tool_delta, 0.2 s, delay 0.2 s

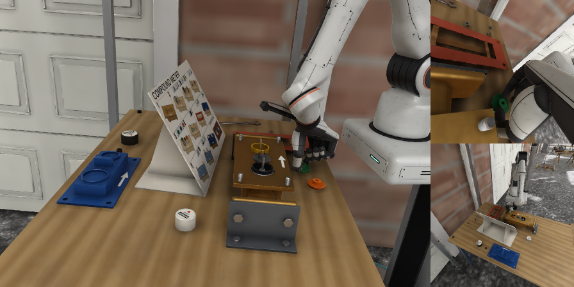R 298 508 1012, 0 100 0, 61 -1 79, 14, tips 24 41 155, 24 92 156, 9 62 105, -14 57 94, -30 56 85. Base. Camera 516, 2 40 92, 100 -6 0

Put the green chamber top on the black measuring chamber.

R500500506500500500493t500505500i500495501m500500500r500500500l500500500 B500500500
